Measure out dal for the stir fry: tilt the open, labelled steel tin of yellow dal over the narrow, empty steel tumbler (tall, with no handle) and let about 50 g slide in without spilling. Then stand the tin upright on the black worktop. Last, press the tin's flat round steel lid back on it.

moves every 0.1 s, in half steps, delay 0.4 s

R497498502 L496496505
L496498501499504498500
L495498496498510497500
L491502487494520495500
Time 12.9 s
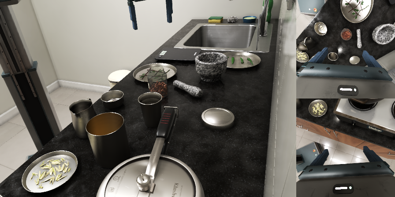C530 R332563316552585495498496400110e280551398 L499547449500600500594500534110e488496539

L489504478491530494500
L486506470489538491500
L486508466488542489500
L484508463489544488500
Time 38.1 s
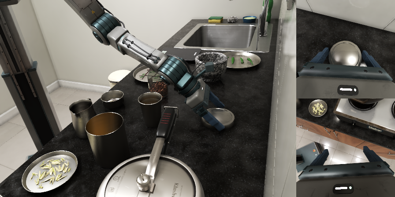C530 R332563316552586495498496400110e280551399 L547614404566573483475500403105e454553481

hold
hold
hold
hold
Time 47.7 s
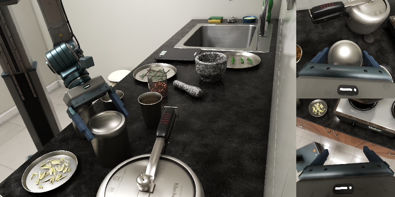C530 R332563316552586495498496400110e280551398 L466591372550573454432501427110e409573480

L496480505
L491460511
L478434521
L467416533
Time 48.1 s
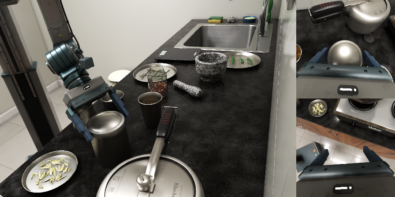C530 R332563315552586496498496400110e280551398 L466591372550574455432501427110e409573480

L457406540
L457408543
L464424535
L474444526
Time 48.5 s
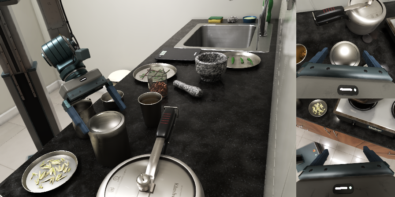C530 R332563315552586496498496400110e280551398 L463582375550574454432501427110e407574480

L486468515
hold
hold
hold
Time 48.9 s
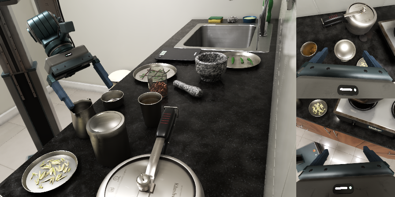C530 R331563316552586496498496400110e280551398 L457569381550574454432501427110e403574480

hold
hold
hold
L500498503
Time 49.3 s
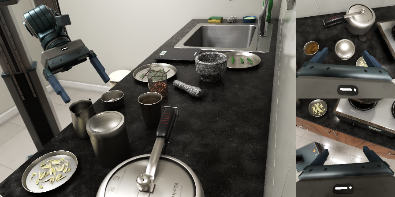C530 R332563315552586496498496400110e280551398 L456567381550574455432501427110e402574479

hold
hold
hold
hold
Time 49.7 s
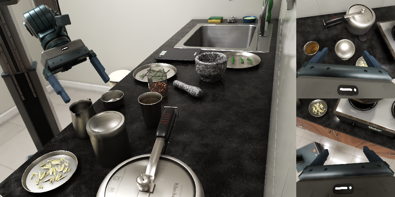C530 R332563315552586495498496400110e280551398 L456567381550574455432501427110e402574479

hold
hold
hold
hold
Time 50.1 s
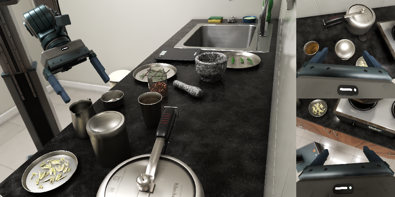C530 R332563315552586496498496400110e280551398 L456567382550574455432501427110e402574479

hold
hold
hold
hold
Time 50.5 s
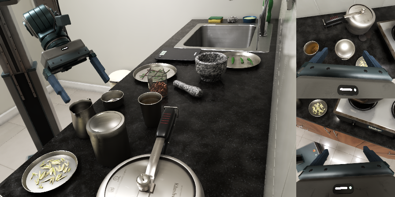C530 R332563315552586496498496400110e280551398 L456567382550574455432501427110e402574479

hold
hold
hold
hold
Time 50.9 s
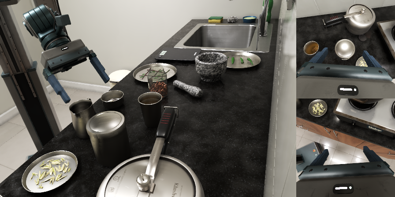C530 R332563315552586496498496400110e280551398 L456567382550574455432501427110e402574479

done
